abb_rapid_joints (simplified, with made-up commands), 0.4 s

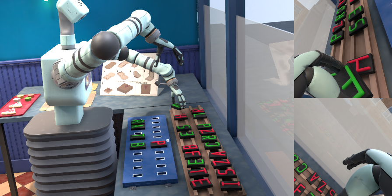R joints 107 76 -71 122 -126 100 -139, 440 -175 427, 0 0 -100, 100 0 0, 81, tips 13 -10 103, 18 89 104, 3 90 105. L joints 53 70 -71 79 131 -46 -46, 512 333 74, 1 1 -100, -54 84 0, 68, tips 12 -1 105, 18 -80 106, 3 -81 106. Torso joints 308. Base. Camera 350 -1604 743, 0 95 -30, 100 -2 -8
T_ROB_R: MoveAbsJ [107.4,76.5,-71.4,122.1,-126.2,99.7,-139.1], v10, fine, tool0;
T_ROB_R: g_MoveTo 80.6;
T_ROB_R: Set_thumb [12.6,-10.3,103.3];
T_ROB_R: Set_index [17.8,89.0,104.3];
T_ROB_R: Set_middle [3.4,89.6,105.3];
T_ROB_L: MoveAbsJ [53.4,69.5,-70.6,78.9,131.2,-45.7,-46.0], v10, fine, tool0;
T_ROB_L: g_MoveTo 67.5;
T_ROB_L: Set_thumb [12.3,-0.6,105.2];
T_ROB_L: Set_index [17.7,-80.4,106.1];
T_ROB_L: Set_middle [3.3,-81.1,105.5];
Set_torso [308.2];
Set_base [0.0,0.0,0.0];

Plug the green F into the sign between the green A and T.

T_ROB_L: MoveAbsJ [52.4,66.3,-67.7,87.2,137.9,-67.7,-63.9], v300, fine, tool0;
T_ROB_L: g_MoveTo 52.9;
T_ROB_L: Set_thumb [15.3,-43.5,98.4];
T_ROB_L: Set_index [16.9,-51.7,105.5];
T_ROB_L: Set_middle [3.5,-66.2,104.5];
Set_base [-0.2,0.1,0.0];
